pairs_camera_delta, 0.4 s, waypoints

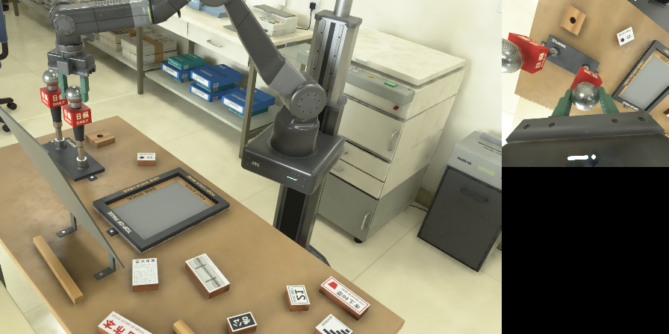R -487 -198 1233, -12 83 54, 98 20 -9, 48. Base. Camera 1609, 12 -83 -54

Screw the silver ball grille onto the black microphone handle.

position x=+0 y=+1 z=+1 rotation rx=-5.7 ry=+40.5 rz=+26.2 grip=-10 | base forward=+0 left=+0 turn_left=+0.0
